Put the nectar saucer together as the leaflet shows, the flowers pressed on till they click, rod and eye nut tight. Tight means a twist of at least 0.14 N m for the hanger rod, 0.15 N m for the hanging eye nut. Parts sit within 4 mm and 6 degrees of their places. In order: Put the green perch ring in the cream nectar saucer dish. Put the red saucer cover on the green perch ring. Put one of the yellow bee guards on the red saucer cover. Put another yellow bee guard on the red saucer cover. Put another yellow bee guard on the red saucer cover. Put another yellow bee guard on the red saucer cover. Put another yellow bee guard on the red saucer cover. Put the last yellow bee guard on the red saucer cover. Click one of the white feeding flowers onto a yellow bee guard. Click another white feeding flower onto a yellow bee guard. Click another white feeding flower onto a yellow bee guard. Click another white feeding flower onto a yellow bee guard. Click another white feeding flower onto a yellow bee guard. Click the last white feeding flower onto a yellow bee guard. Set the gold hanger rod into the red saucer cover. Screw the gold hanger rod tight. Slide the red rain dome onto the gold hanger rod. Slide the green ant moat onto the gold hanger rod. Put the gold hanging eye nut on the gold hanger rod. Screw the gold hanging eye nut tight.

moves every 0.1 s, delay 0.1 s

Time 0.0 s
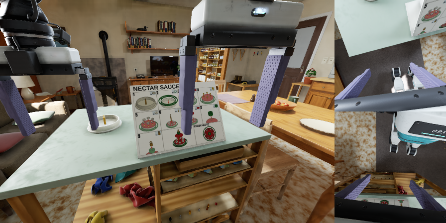C522 R523531301500600500402500482128e587485268 L437542317500600500598500518128e405490250 E489522

hold
R500498500 L500498500
R500494500e500494500 L500494500e500494500
R500489500e500488500 L500488500e500488500
R500483500e500483500 L500483500e500483500
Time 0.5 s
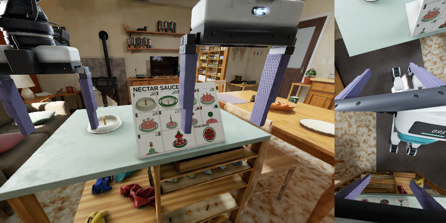C522 R523531301500600500402500482128e587485268 L437541317500600500598500518128e405490250 E489522

R500479500e499480500 L500479500e501480500
R500474500e498479500 L500475500e502479500
R500476500e499480500 L500477500e501480500
R500480500e500480500 L500480500e500480500
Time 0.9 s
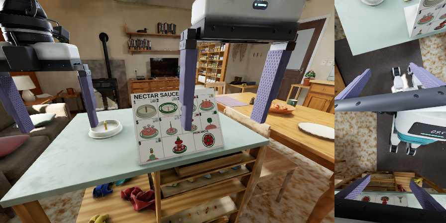C522 R523529301500600500402500482128e586485268 L437540317500600500598500518128e405490250 E489522

R500481500e501480500 L500480500e500480500
R500480500e500480500 L500480500e500480500
R500481500e500480500 L500481500e499481500
R500481500e500480500 L500481500e499480500
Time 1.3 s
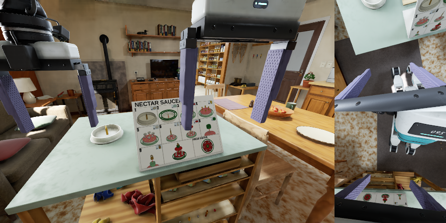C522 R523529301500600500402500482128e586485268 L437540317500600500598500518128e405490251 E489522

R500480500e500480500 L500480500e500480500
R500481500e500480500 L500480500e500480500
R500481500e500480500 L500481500e500480500
R500480500e500480500 L500481500e500480500
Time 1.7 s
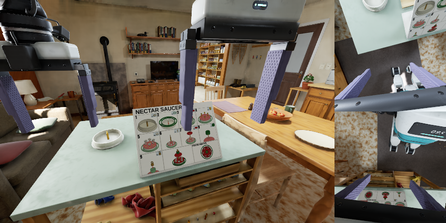C522 R523529301500600500402500482128e586485268 L437540317500600500598500518128e405490251 E489522

R500479500e500480500 L500480500e500480500
R500480500e500480500 L500479500e500480500
R500481500e500480500 L500480500e500480500
R500481500e500480500 L500481500e500480500
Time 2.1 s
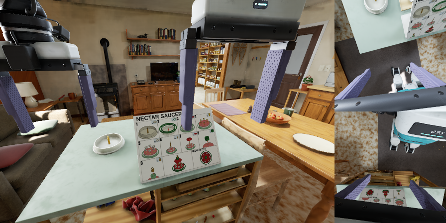C522 R523529301500600500402500482128e586485268 L437540317500600500598500518128e405490251 E489522

R500481500e501480500 L500482500e499480500
R500484500e502481501 L500484500e498480500
R500490500e502485501 L500490500e498485500
R500496500 L500496500
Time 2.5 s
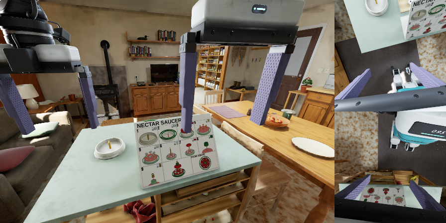C522 R523531301500600500402500482128e587485268 L437542317500600500598500518128e405490251 E489522

hold
hold
hold
hold
hold
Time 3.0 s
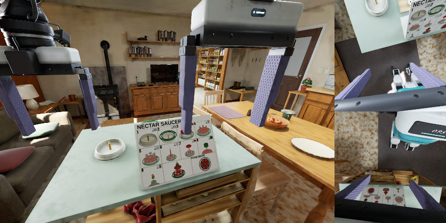C522 R523531301500600500402500482128e587485268 L437542317500600500598500518128e405490250 E489522

B500500493
B500500479
R501500500 B500500462
R502500500 L502500501 B500500449
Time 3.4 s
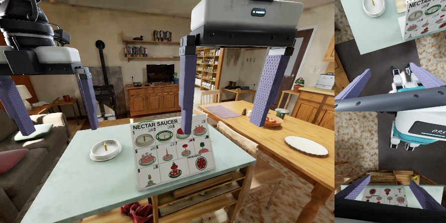C522 R523531301500600500402500482128e587485268 L437542317500600500598500518128e405490250 E489522

B500500440
B500500434
B500500432
B500500434
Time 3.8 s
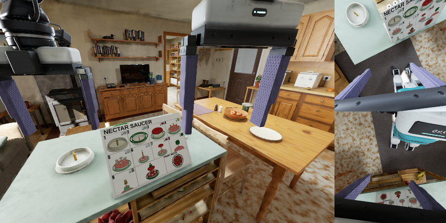C522 R523531301500600500402500482128e587485268 L437542317500600500598500518128e405490251 E489522

B500500441
B500500451
B500500465
B500500480
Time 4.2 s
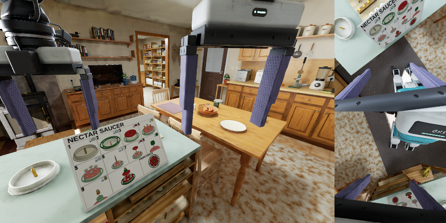C522 R523531301500600500402500482128e587485268 L437542317500600500598500518128e405490251 E489522

B502500494
R499500500 L498500499 B510500500
B522500501
B534500500
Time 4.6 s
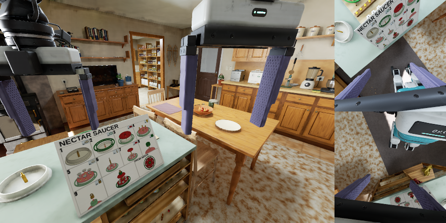C522 R523531301500600501402500482128e587485269 L436542317500600501598500518128e404490251 E489522

B544500500
B552500500
L500500501 B558500499
B562500499
